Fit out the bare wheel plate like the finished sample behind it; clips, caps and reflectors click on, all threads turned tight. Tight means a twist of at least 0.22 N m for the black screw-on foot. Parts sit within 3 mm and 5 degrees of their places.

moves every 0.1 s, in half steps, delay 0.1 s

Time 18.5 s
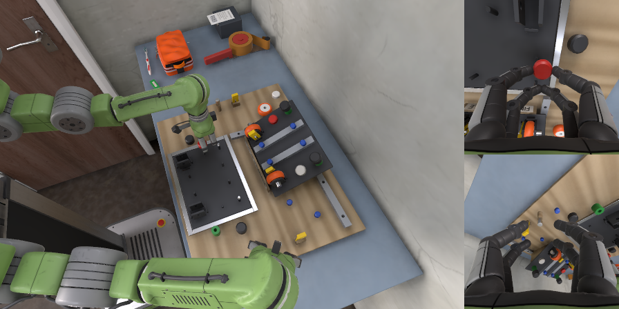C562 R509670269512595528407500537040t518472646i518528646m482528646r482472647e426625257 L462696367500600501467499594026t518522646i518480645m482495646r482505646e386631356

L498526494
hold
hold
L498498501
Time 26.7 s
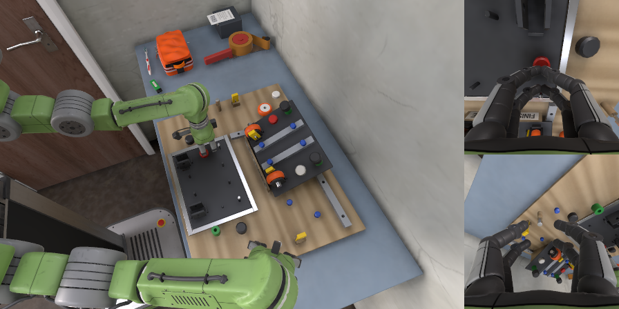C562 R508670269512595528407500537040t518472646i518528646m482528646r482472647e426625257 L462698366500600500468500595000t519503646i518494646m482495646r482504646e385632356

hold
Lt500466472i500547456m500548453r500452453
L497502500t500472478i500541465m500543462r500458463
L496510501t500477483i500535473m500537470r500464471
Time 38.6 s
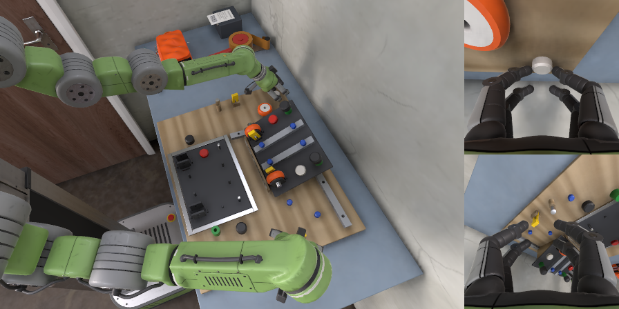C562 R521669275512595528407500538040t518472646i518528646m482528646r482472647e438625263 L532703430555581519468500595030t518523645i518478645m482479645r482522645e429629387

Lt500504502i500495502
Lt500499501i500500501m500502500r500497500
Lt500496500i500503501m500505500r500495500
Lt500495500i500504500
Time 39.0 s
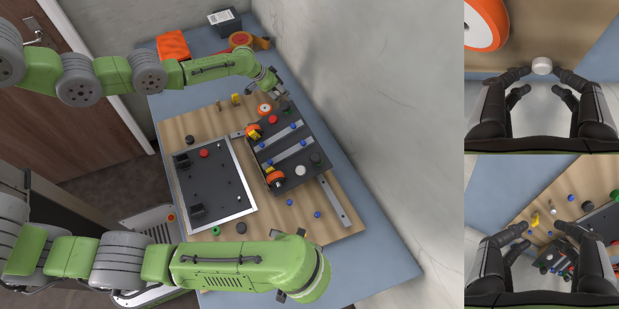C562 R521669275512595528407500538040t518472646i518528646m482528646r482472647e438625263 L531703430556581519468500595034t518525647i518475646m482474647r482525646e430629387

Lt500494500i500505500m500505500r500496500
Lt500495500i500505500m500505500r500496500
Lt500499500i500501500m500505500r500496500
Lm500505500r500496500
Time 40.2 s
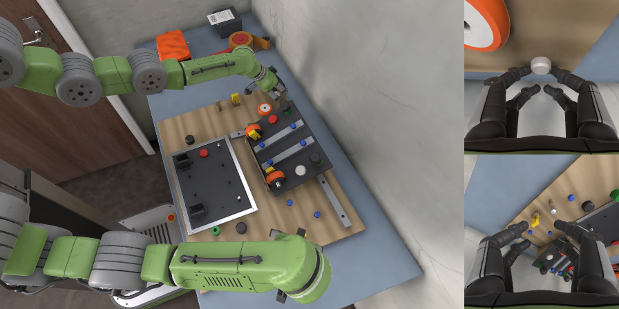C562 R521669275512595528407500538040t518472646i518528646m482528646r482472647e438625263 L532703430556581519468500595029t518521647i518476647m482492647r482510646e430629387

Lr500495500
Lt500497499i500504499m500504498r500497499
Lt500491497i500512497m500511494r500489495
Lt500485494i500520493m500519489r500482490
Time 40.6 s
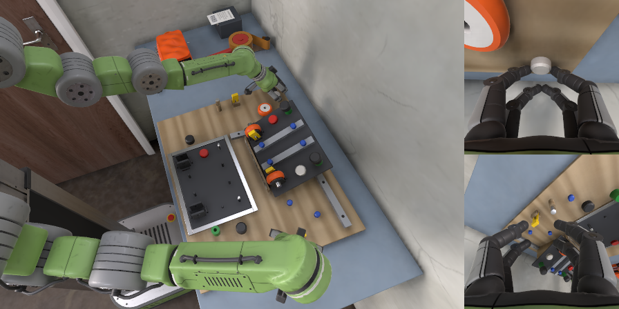C562 R521669275512595528407500538040t518472646i518528646m482528646r482472647e438625264 L532703430556581519468500595028t518520647i518476647m482495647r482508647e430629387

Lt500485494i500523491m500521488r500480488
Li500524491r500480489
hold
Li500522492
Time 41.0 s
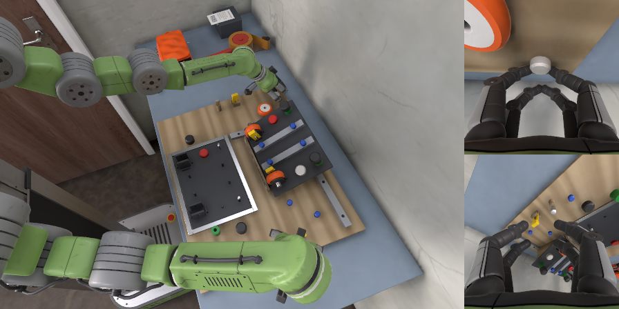C562 R521669275512595528407500538040t518472646i518528646m482528646r482472647e438625263 L532703429556581519468500595024t518517646i518477646m482496646r482506646e430629387

hold
hold
L496494501
L496484501
L498468501t500489496i500519494m500517491r500484492
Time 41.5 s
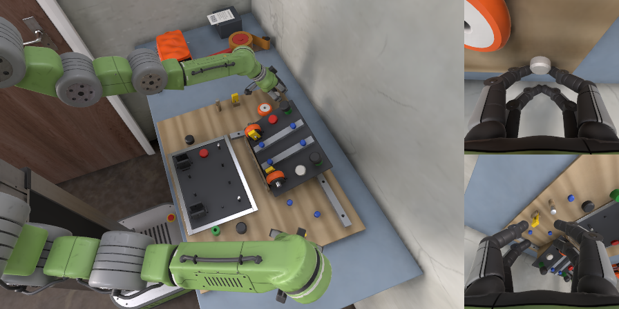C562 R521669275512595528407500538040t518472646i518528646m482528646r482472647e438625263 L531703430555581519468500595024t518517646i518478646m482496646r482506646e429629387

L497458500t500494498i500513496m500511495r500490495
L496468498t500495499i500511498m500509496r500492497
L496486498
Li500510497
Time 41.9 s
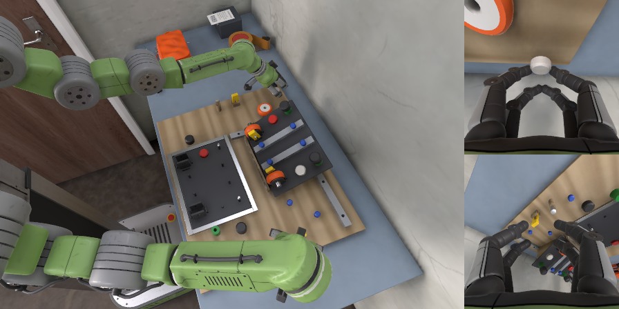C562 R521669275512595528407500538040t518472646i518528646m482528646r482472647e438625264 L531697430555581519467500595025t518519647i518478646m482496646r482507646e428629386

Lr500491496
hold
hold
L483468470500522500500
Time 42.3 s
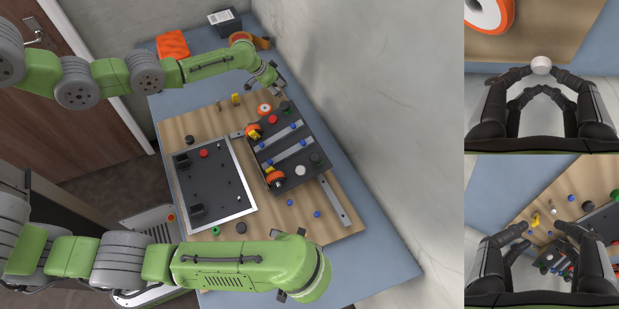C562 R521670275512595528407500538040t518472646i518528646m482528646r482472647e438625263 L531697430555581519468500595025t518519647i518478646m482496646r482507646e428629386

L467440439500546500500
L455430418500560500500t500492497i500510497m500510495r500490495
L451440410499564498500t500490496i500512496m500512494r500488494
L451452403499564498500t500489496i500515495m500514493r500486493
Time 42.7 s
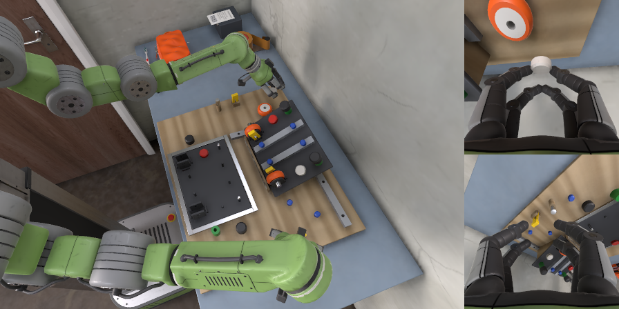C562 R521669275512595528407500538040t518472646i518528646m482528646r482472647e438625263 L525686417559581502497499600025t518519647i518478646m482496646r482507646e417632382

L451460400500564500500t500488495i500517494m500516491r500484492
L452466399498562501500t500487495i500519493m500518490r500482491
L451472398498562501500t500485494i500521492m500520489r500480489
L450478396498562501500
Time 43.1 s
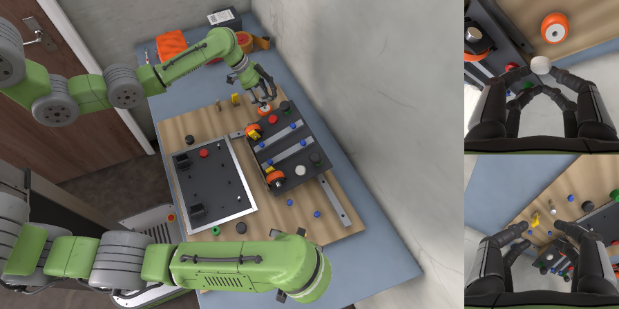C562 R521670275512595528407500538040t518472646i518528646m482528646r482472647e438625263 L517679400556581481534499594024t518518646i518478646m482496646r482507646e412634379

L448484395498562501500
L448488395498562501500t500486495
L448494395498560501500
L450500393498560501500
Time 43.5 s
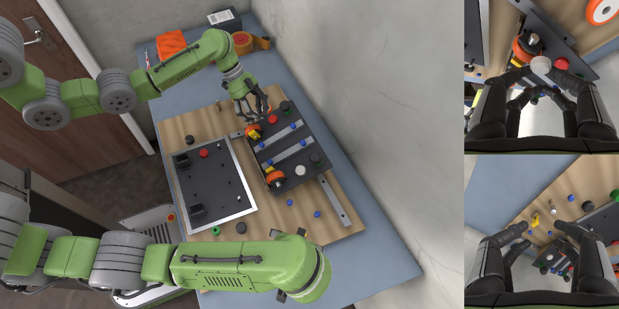C562 R521669275512595528407500538040t518472646i518528646m482528646r482472647e438625263 L506676378543581460569499572024t518518646i518478646m482496646r482506646e408634375

L450506393498560501500
L450512393498560501500
L450516393498560501500
L451522395498560501500
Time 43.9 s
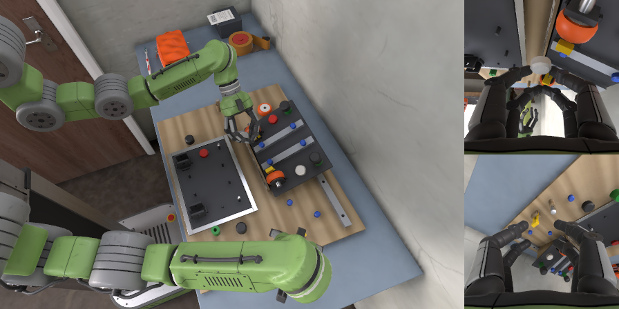C562 R521670275512595528407500538040t518472646i518528646m482528646r482472647e438625264 L496677356523581447592499539024t518518646i518478646m482496646r482506646e407634370

L450528396498558501500
L451534398498558501500
L452540399498558501500
L456546401499558498500t500488496i500518494m500517492r500484492
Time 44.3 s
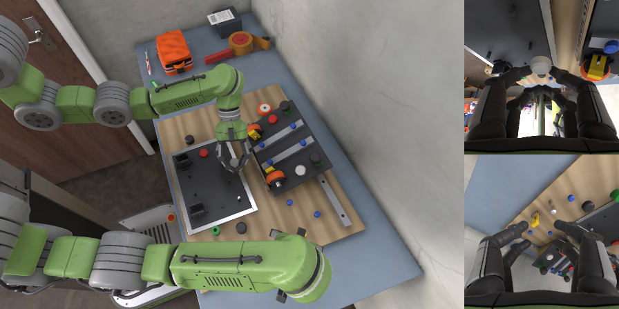C562 R521669275512595528407500538040t518472646i518528646m482528646r482472647e438625264 L484684333496581442600500494024t518518646i518478646m482496646r482506646e410635362

L457550408499556498500t500487495i500520493m500519490r500482491
L463548424500544500500t500486494i500521492m500520489r500481490
L470544442500530500500
L479536463
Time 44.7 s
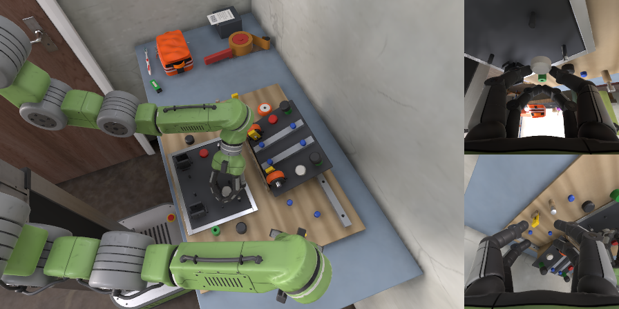C562 R521670275512595528407500538040t518472646i518528646m482528646r482472647e438625264 L477693317478581446592500462024t518518646i518478646m482496646r482507646e414636356

L488526479t500488495i500519493m500518490r500482491
L494512492500500500500t500492497i500513496m500512494r500489495
Lt500495498i500510497m500508496r500492496
L498498501
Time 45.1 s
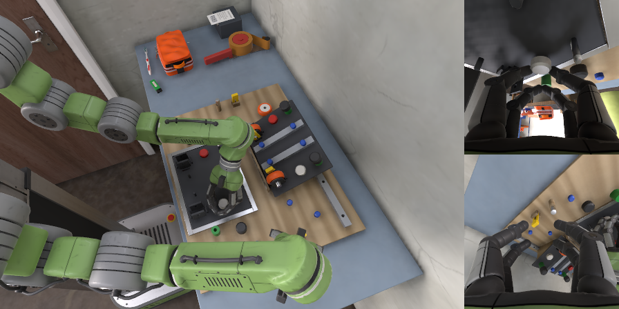C562 R521669275512595528407500538040t518472646i518528646m482528646r482472647e438625264 L474699311474581448590500456024t518518646i518478646m482496646r482507646e414638354

Lr500491496
Lt500493498i500509497m500509496
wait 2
L495498497506500498500
L492498494513500497500
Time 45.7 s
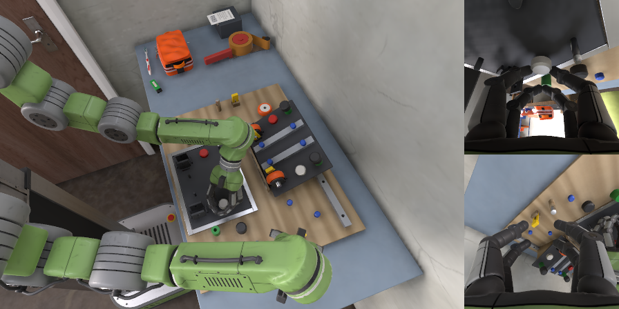C562 R521670275512595528407500538040t518472646i518528646m482528646r482472647e438625264 L474699311474581448590500456025t518519646i518478646m482496646r482507646e414638353

L492498494
L495498497504500499500
hold
hold
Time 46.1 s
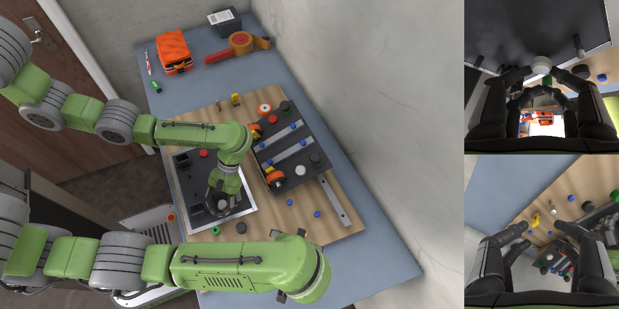C562 R521670275512595528407500538040t518472646i518528646m482528646r482472647e438625263 L473699310475585453590502456025t518519646i518478646m482496646r482507646e413638352

hold
hold
L497504503
L497510503
L498514501
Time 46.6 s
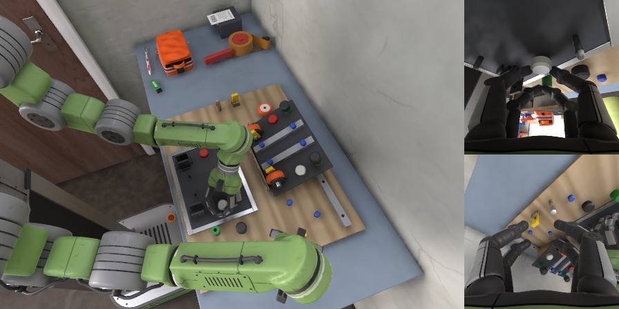C562 R521670275512595528407500538040t518472646i518528646m482528646r482472647e438625264 L473699310475585453590502456025t518519646i518478646m482496646r482507646e413638352

L498516501
Lt500492497i500512497m500511495r500489495
L496508501t501491497i500513497m500513494r500487494
Lt500497499i500505499m500512495r500488495
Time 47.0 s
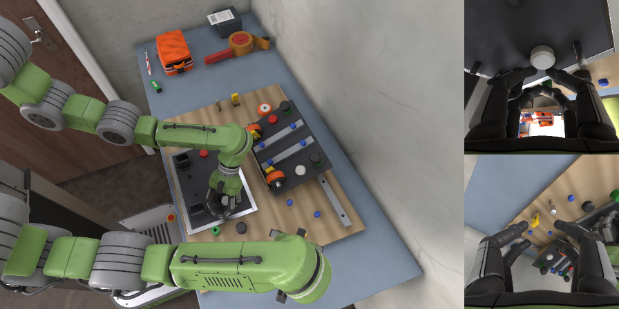C562 R521670275512595528407500538040t518472646i518528646m482528646r482472647e438625264 L473702310475585453590502456009t518512644i518487643m482496646r482507646e413639352

Lt500497500i500505499m500514494r500486494
Lt500497500m500515493r500485494
Lt500501501i500501500m500508496r500491496
Lt500507502i500495502m500494499r500503499
Lt500511503i500491503m500485500r500512500
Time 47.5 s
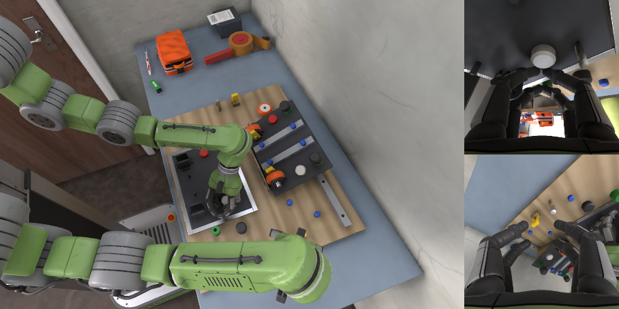C562 R521669275512595528407500538040t518472646i518528646m482528646r482472647e438625264 L473702310475585453590502456003t518508644i518490643m482496646r482507646e413640352

L498500501t500511503i500491503m500485501r500512501
Lt500510503m500489501
Lt501508502i500495501
Lt501507502i500496501r500502500
